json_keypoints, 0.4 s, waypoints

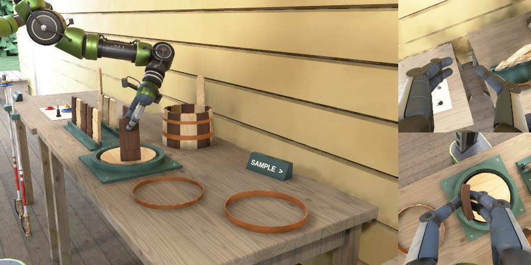R 380 -497 158, -35 35 -87, 58 81 9, 6, tips 0 -11 144, 12 12 146, -12 12 146. L 671 272 331, 66 -28 -70, -56 -80 -21, 43, tips 0 31 146, 12 -30 147, -12 -30 147. Base. Camera -347 -1507 481, 69 67 -27, 70 -72 0
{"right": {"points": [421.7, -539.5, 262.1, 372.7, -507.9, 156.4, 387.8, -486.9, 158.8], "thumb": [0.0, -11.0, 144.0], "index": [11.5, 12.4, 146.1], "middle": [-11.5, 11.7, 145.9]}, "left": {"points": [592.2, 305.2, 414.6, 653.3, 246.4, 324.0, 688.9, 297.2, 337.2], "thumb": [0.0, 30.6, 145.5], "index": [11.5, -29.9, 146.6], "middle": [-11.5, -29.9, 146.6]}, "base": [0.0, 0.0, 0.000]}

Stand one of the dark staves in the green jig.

{"right": {"points": [420.9, -541.2, 252.7, 372.2, -508.1, 147.7, 383.9, -491.9, 149.3], "thumb": [0.0, 17.9, 126.2], "index": [11.5, -13.5, 132.3], "middle": [-11.5, -14.0, 132.9]}, "left": {"points": [592.3, 305.0, 414.6, 653.4, 246.1, 323.9, 689.1, 297.1, 337.2], "thumb": [0.0, 30.6, 145.7], "index": [11.5, -30.3, 146.6], "middle": [-11.5, -30.3, 146.6]}, "base": [0.0, 0.2, 0.000]}
